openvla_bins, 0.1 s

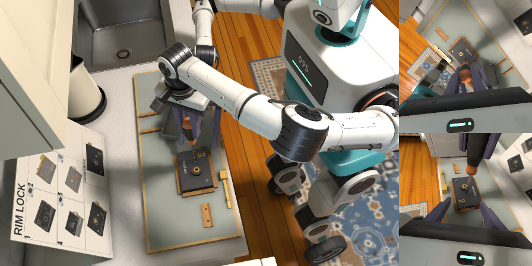R -5 29 1140, -7 98 20, -98 -11 18, 90. L -26 -7 1007, 9 57 82, -90 -31 31, 28. Base. Camera 1932, -9 -57 -82

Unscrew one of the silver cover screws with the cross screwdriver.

128 128 128 128 128 128 179 128 128 128 124 104 94 0 128 128 128
